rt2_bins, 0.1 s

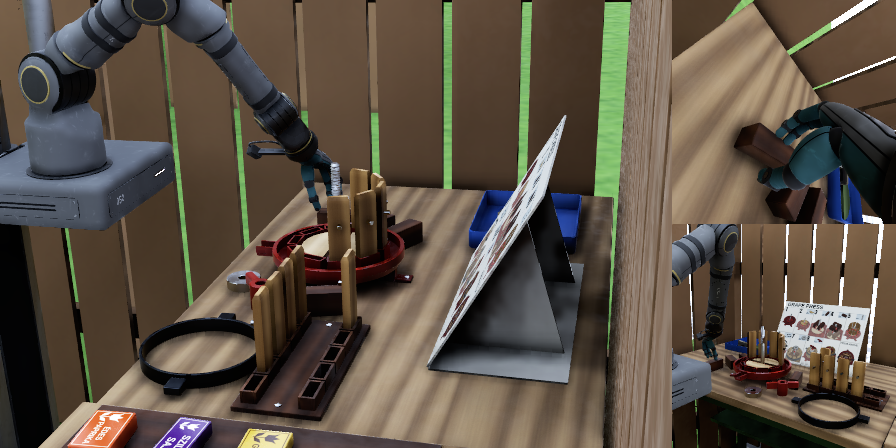R 466 213 67, 20 -10 -97, 29 96 -3, 42, tips 13 12 105, 20 66 105, 5 67 105. Base. Camera 984 -1471 670, -27 90 -35, 96 27 -4

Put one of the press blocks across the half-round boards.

0 128 131 126 129 123 140 122 128 128 128 128 128 128 128 128 128 128 128 128
